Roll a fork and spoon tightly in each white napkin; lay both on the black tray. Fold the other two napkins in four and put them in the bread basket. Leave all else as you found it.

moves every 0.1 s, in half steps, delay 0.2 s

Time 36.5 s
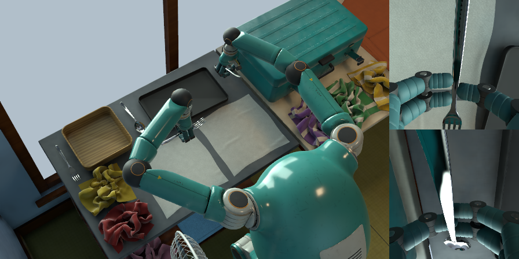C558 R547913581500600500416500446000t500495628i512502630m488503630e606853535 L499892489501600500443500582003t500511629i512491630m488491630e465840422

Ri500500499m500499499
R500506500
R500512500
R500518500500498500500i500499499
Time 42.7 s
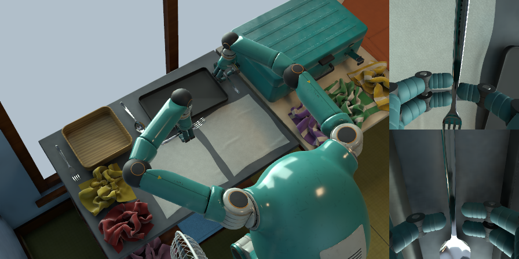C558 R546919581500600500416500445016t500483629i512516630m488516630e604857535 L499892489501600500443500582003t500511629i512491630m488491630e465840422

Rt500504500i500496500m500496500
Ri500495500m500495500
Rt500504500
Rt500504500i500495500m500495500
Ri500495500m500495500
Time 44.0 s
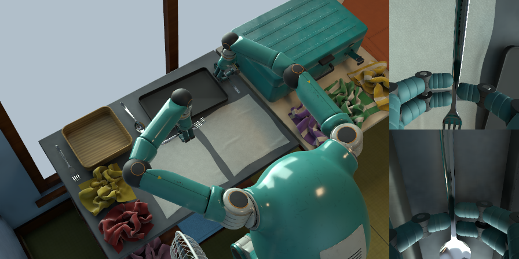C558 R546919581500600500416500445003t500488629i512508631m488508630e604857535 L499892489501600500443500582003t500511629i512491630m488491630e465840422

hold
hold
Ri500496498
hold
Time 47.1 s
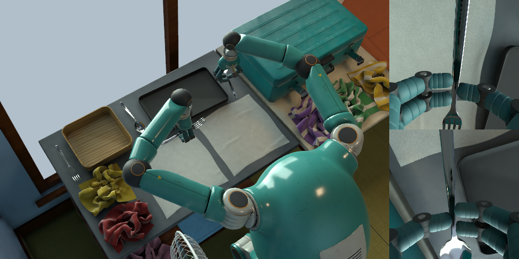C558 R545902564500600500404500471002t500489629i512508630m488508630e615848539 L499892489501600500443500582003t500511629i512491630m488491630e465840422

R501500462500530500500
R503500464500528500500
R503500466498528500500
R503500466498530500500
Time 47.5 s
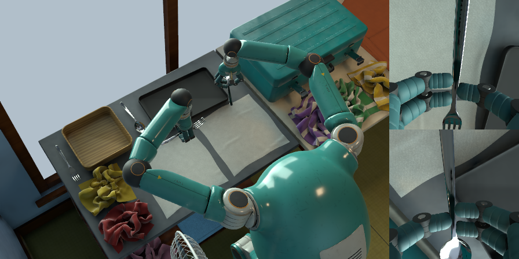C558 R546902556500600500400500493002t500489629i512508630m488508630e618847540 L499892489501600500443500582003t500511629i512491630m488491630e465840422

R503500466498530500500
R503500466500530500500
R505498466500530500500
R507500466498528500500
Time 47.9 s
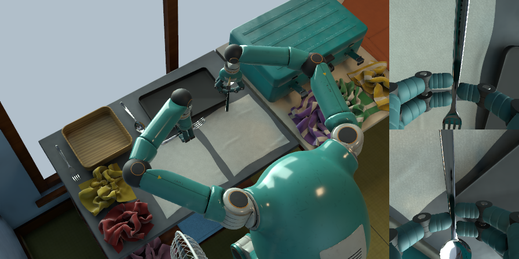C558 R546902548500600500401500515002t500489629i512508630m488508630e620847540 L499892489501600500443500582003t500511629i512491630m488491630e465840422

R507500466498528500500
R507500466500530500500e508490501
R509500465500530500500
R511500463500530500500
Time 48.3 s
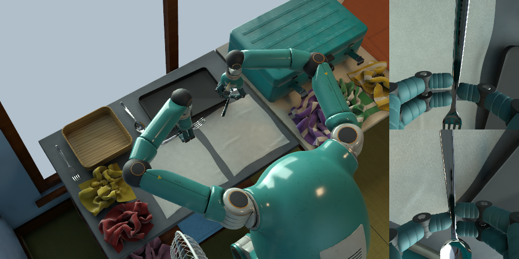C558 R547902541500600499407500536002t500489629i512508630m488508630e621847540 L499892489501600500443500582003t500511629i512491630m488491630e465840422

R513500461498530500500
R513500461498530500500
R516504453500530500500
R520510447500528498500
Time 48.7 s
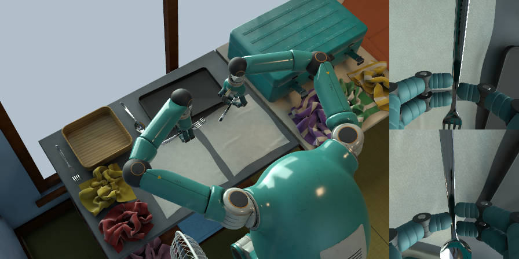C558 R549902533499600500417500556002t500489629i512508630m488508630e623845541 L499892489501600500443500582003t500511629i512491630m488491630e465839422

R525520442498528498500
R526528446498528500500
R519536459500526500500
R512542477500522500500e504514502
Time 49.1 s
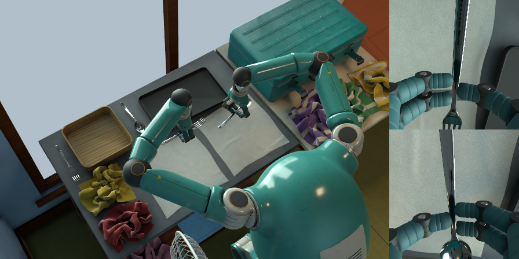C558 R554904522500600500431500573002t500489629i512508630m488508630e625846541 L499892489501600500443500582003t500511629i512491630m488491630e465839422

R505544490e502516502
R502538498e498516500
R500522500
R498506500500500500500
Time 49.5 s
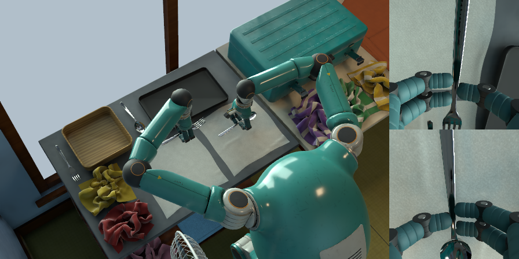C558 R556913516499600500443500582002t500489629i512508630m488508630e626850542 L499892489501600500443500582003t500511629i512491630m488491630e465840422

R500502500
hold
hold
R500504500500502500500
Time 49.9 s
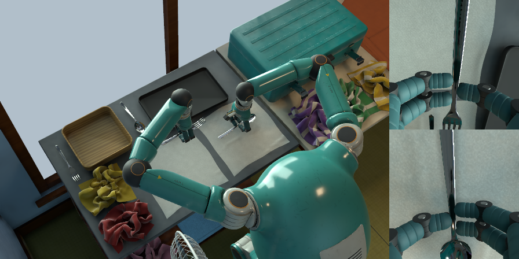C558 R556916516500600500443500582002t500489629i512508630m488508630e626851542 L499892489501600500443500582003t500511629i512491630m488491630e465839422

R500510500500504500500
R500514500500504500500
R500514500500504500500
hold
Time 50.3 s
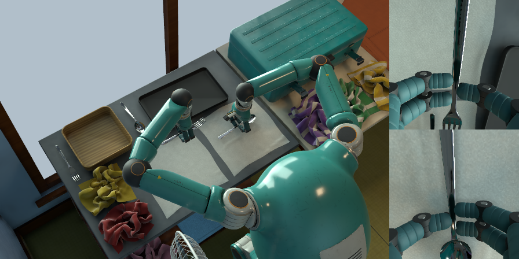C558 R557917516500600500444500583002t500489629i512508630m488508630e626852542 L499892489501600500443500582003t500511629i512491630m488491630e465839422

hold
hold
R500500500t500502500i500498499m500498499
Rt500499500i500499500m500499500
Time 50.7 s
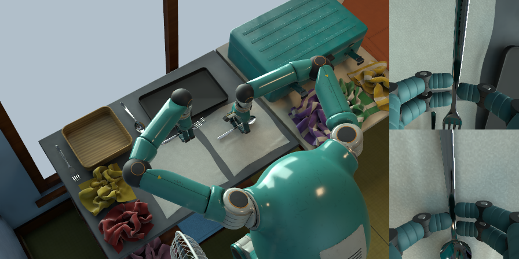C558 R557919516500600500446500584002t500489629i512508630m488508630e626853542 L499892489501600500443500582003t500511629i512491630m488491630e465839422

Rt500498500i500502500m500502500
Rt500497499i500503500m500503500
Rt500497500i500505500m500505500
Rt500494500i500507500m500507500
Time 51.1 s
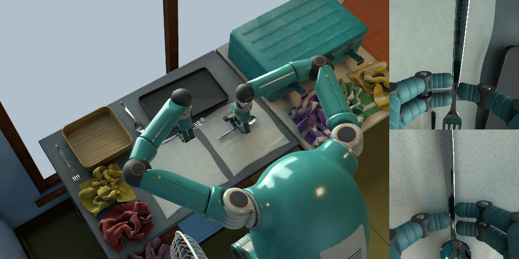C558 R557919516500600500446500584005t500487629i512509631m488509630e626853542 L499892489501600500443500582003t500511629i512491630m488491630e465839422

Rt500496500m500506500
hold
hold
Rm500501500
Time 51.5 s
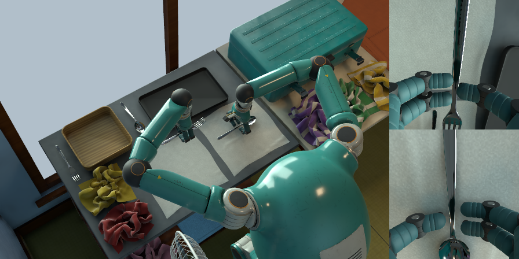C558 R557919516500600500446500584016t500482629i512516631m488515630e626853542 L499892489501600500443500582003t500511629i512491630m488491630e465839422

Rm500501500
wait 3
R500476500
R500450500
R500438500502496500500
R502442500502488498500
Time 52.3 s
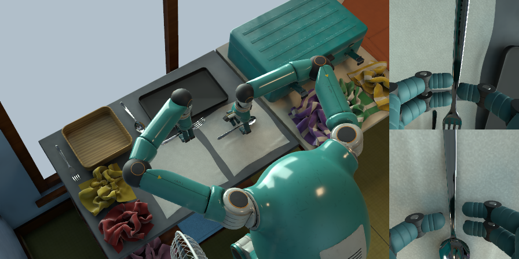C558 R557917516500600500446500584018t500482629i512517631m488517630e626852542 L499892489501600500443500582003t500511629i512491630m488491630e465839422

R504454500500478498500
R506464502500468500500
R512474503500464500500
R514476503500464500500
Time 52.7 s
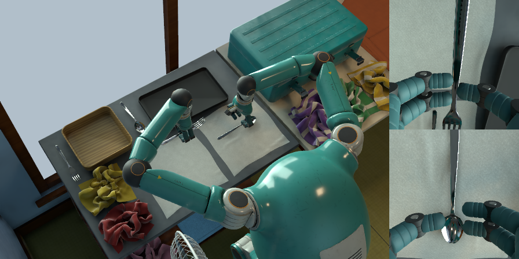C558 R557905516500600501438499579018t500482629i512517631m488517630e626846541 L499892489501600500443500582003t500511629i512491630m488491630e465839422

R518476505500464500500
R519478508500462500500
R521480508500462498500e524486502
R524484506500464498500e522484500
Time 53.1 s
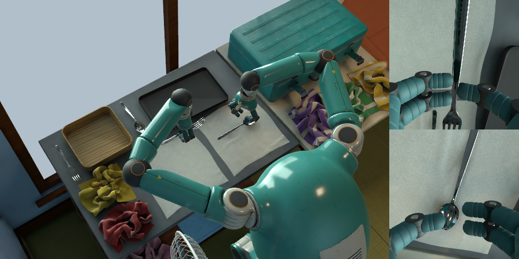C558 R560900517500600501420499560018t500482629i512517631m488517630e629844542 L499892489501600500443500582003t500511629i512491630m488491630e465839422

R526484506500464500500
R525486508500464500500
R527490508500464500500
R525488508500464500500
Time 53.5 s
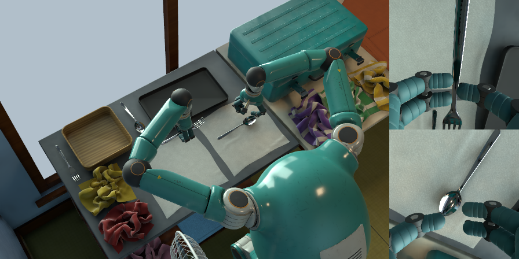C558 R565895518500600501406499535018t500482629i512517631m488517630e635841542 L499892489501600500443500582003t500511629i512491630m488491630e465839422

R525490508500464500500
R523492508500462500500
R521494508500462500500
R520496506500464498500
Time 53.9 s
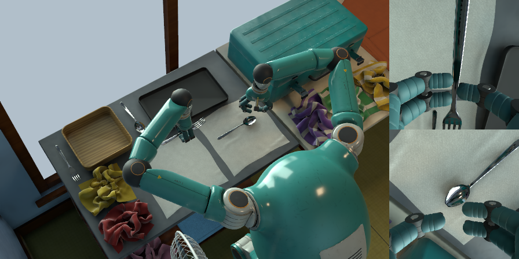C558 R570893520499600501400499509018t500482629i512517631m488517630e641841542 L499892489501600500443500582003t500511629i512491630m488491630e465839422

R518496503500464498500
R516496505500464500500
R516496505500464500500
R516498503500464500500
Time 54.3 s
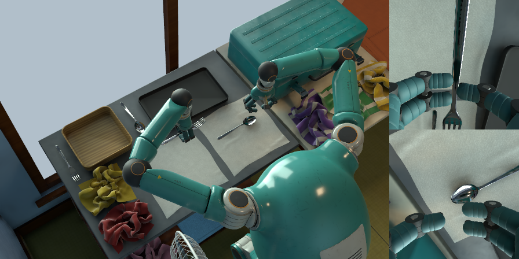C558 R575892521500600500402500481018t500482629i512517631m488517630e645841542 L499892489501600500443500582003t500511629i512491630m488491630e465839422

R514498503500464500500
R512496505500466500500
R508498503500478500500
hold
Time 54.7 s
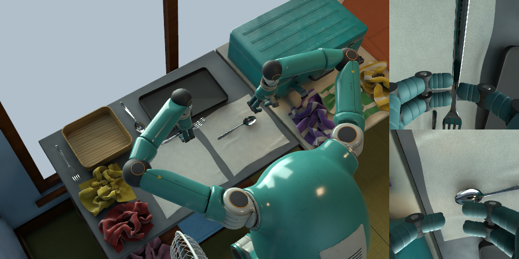C558 R578891522499600500411500455018t500482629i512517631m488517630e649841541 L499892489501600500443500582003t500511629i512491630m488491630e465839422

R500500500
hold
R500500500500498500500
R506498502500484500500e506492498 Le500500498
R512498503500470500500
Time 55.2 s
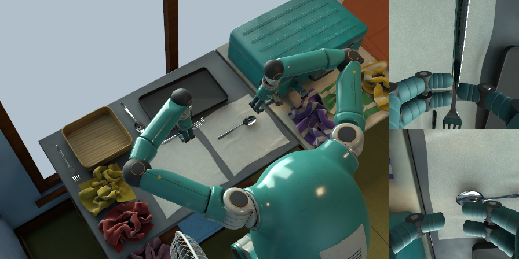C558 R579891522500600500415500447018t500482629i512517631m488517630e650842541 L499892489501600500443500582003t500511629i512491630m488491630e465839422

R514498503500464500500
R514498505500464500500
R514498505500464500500
R514498503500462500500
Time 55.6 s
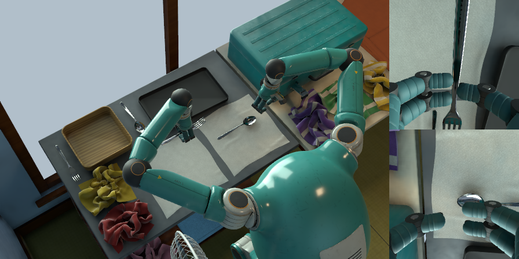C558 R581891523499600500426499432018t500482629i512517631m488517630e652841541 L499892489501600500443500582003t500511629i512491630m488491630e465839422

R514498503500462500500
R512498503502464500500
R512498505502464500500
R512498505500464500500
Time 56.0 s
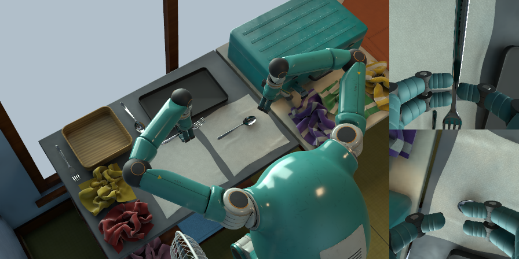C558 R584890524500600500448499415018t500482629i512517631m488517630e656842540 L499892489501600500443500582003t500511629i512491630m488491630e465839422

R512498503500464500500
R512500503500464500500
R512500503500464500500e514494495
R510498503500462500500
